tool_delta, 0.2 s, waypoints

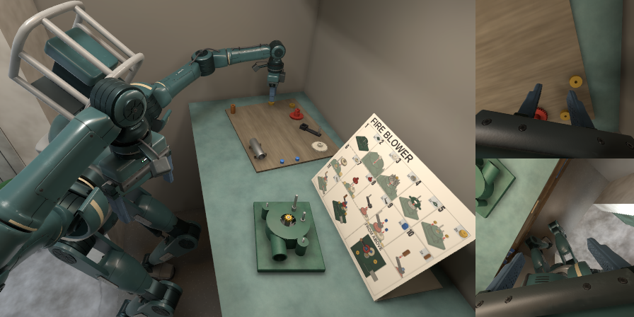R -175 430 372, -1 100 0, -52 0 -86, 110. L 162 651 1154, 1 100 -1, 25 1 97, 44. Base. Camera 733, 0 67 75, 100 -1 0

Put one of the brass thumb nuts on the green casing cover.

R500500500 L506535513499500477500 B500500500
